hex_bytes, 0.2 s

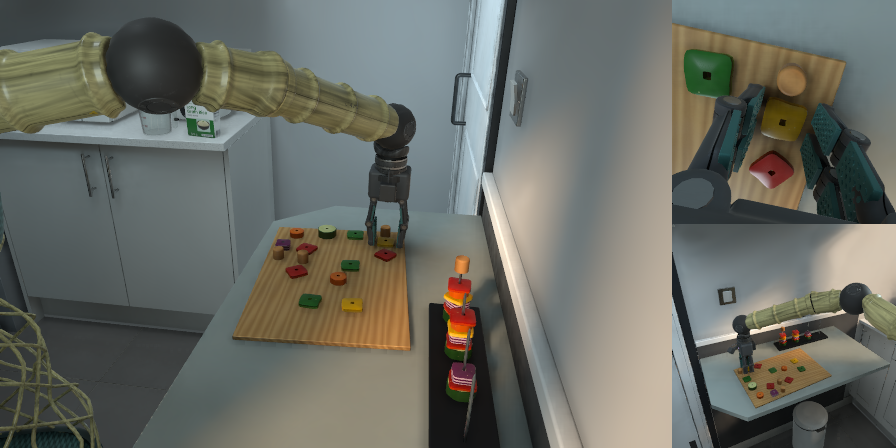R 110 494 993, -1 100 0, 98 1 -18, 46. Camera 525, 0 43 90, 100 -1 0

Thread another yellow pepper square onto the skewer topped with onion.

7FF7F881980080080097C
